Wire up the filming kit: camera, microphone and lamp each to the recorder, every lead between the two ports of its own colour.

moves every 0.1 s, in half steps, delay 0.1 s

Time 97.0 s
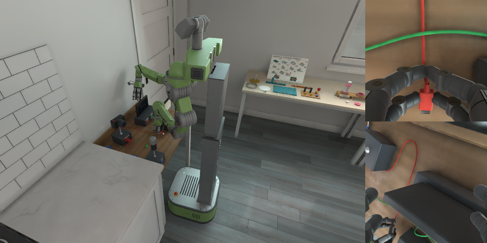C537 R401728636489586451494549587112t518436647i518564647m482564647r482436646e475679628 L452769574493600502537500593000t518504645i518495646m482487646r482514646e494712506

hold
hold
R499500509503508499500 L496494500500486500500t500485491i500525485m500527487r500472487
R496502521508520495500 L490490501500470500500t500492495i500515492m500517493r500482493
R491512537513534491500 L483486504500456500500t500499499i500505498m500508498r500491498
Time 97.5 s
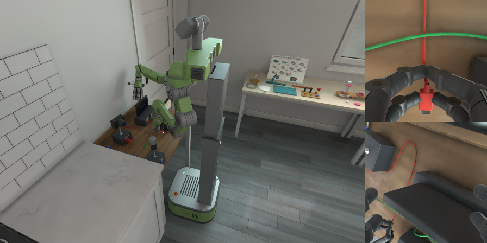C537 R401729637488587452496548587112t518436647i518564647m482564647r482436646e475679629 L451767574493600502533500594000t518505645i518495646m482487646r482514646e494711507

R490530550517542487500 L481486504499446497500t500501500i500502499m500505499r500494499
R501560550521538482500 L480486506498442499500t500500499i500501499
R509588541521526482500 L481486507498442499500m500506498r500493498
R496602510522504491500 L483488508497442501500
R478600479522484499500 L482490510497442501500
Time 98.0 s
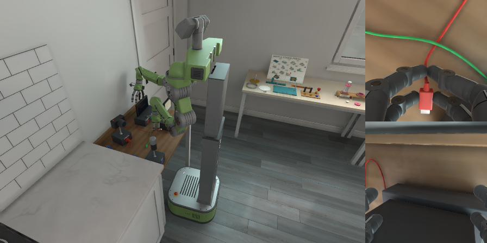C537 R400742649488594469529533590112t518436647i518564647m482564647r482436646e474683629 L446763576495600498485501599000t518508645i518494646m482485647r482515647e490711512

R473584469518478505500 L483494508497444501500
R479568470513482506500 L485494509497442498500
R491546478508488505500 L487494513497442498500i500503499
R499528487 L488496516496442500500t500498500
R502512494 L490496515496444500500
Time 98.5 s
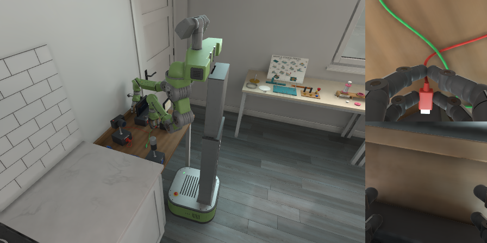C537 R394763644490598481516520597112t518436647i518564647m482564647r482436646e471689624 L441761579498600493435504576000t518508645i518494646m482485647r482515647e485710520

L490496515497444498500
L491496518498442496500
L493496519498442496500t500498499
L493498519498442496500
L495500518499444497500
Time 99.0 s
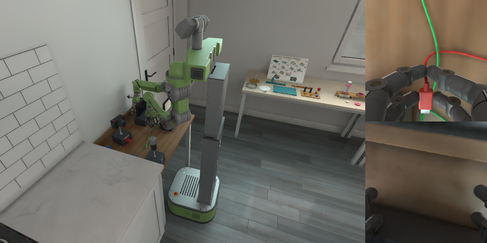C537 R394765644489598481515520597112t518436647i518564647m482564647r482436646e471690624 L439761584506599490405508530000t518507646i518494646m482485647r482515647e479709528

L499498521499444497500
L499498521499442497500
L498498522500442496500
L498500522502442497500
L499500521502442497500
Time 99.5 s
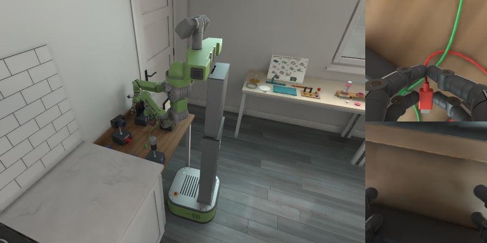C537 R394765644489598481515520597112t518436647i518564647m482564647r482436646e471690624 L438761591514599494403512477000t518507646i518494646m482485647r482515647e475709533

L501500522502442497500t500498499
L502502523502442497500
L504506524500442500500
L508514524500442504500
L513520527498444511500
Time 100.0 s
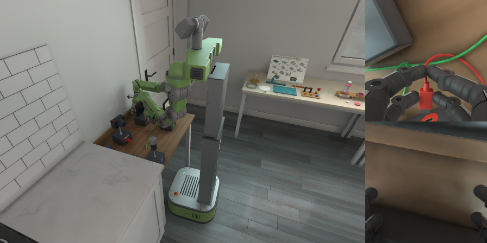C537 R394765644489598481515520597112t518436647i518564647m482564647r482436646e471690624 L437762598517599503430514430000t518507645i518494646m482485647r482515647e473711534

L514526530495448516500
L511528531492454516500
L502520523494470513500
L495510511497486508500
L493502503t500493497i500511495m500513494r500486494
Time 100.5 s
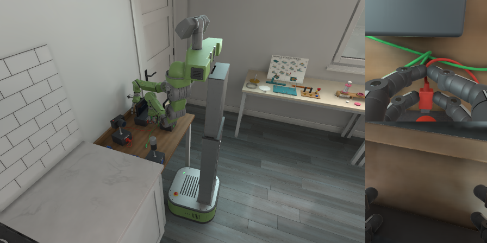C537 R394765644489598481515520597112t518436647i518564647m482564647r482436646e471690624 L439769606503600502465503406000t518507645i518494646m482485647r482515647e476712538

Lt500482490i500526484m500529484r500470484
Lt500472483i500538471m500542472r500458472
L502498497500500500500t500472482i500538470m500542471r500457471
Li500538471m500541472r500458472
Lt500475483i500537472m500540473r500459473
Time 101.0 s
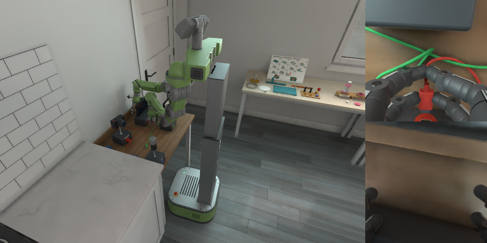C537 R394765644489598481515520597112t518436647i518564647m482564647r482436646e471690624 L438769606502600502467503406000t518505645i518495645m482487646r482514646e476712538

L501498498t500481488i500529480m500533481r500466481
R504500498 L496498500501500503500t500488493i500521488m500525488r500474488
R507506497 L487498501503498507500t500495497i500511494m500516494r500484494
R509508496 L486500500503498507500t500502500i500501499m500506498r500494498
R510508495 L490500501t500502500i500499500m500505498r500494498
R510506495 L492498502
